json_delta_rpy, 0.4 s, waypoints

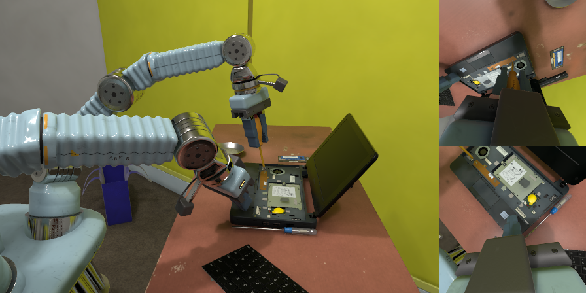R 637 -53 40, 36 50 -79, 81 -58 0, 0. L 661 136 107, 22 -3 -97, 59 80 11, 25. Camera 666 -682 415, -11 92 -37, 99 12 -1

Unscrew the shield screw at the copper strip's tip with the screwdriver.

{"right": {"position": {"x": 0.0, "y": 0.5, "z": -2.6}, "rotation": {"roll": -0.1, "pitch": 0.1, "yaw": 0.1}}, "left": {"position": {"x": -1.7, "y": 0.1, "z": 7.0}, "rotation": {"roll": 11.5, "pitch": 4.4, "yaw": -54.8}, "grip": 0.00}}
